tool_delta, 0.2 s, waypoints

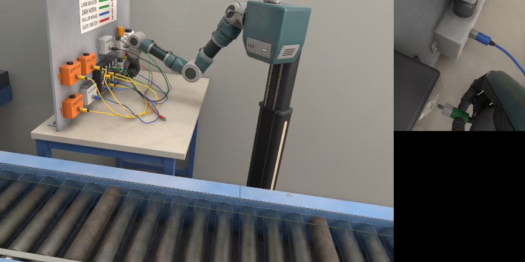R -334 573 1751, -35 82 -44, 10 50 86, 1, tips 18 36 106, 18 59 108, 6 45 63, -10 43 56, -22 42 51. Base. Camera 1486, 4 43 90, 100 -9 0

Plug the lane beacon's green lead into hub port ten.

R501500500500500500499t504528479i508471473m500500500r500500499l500500500 B500500500
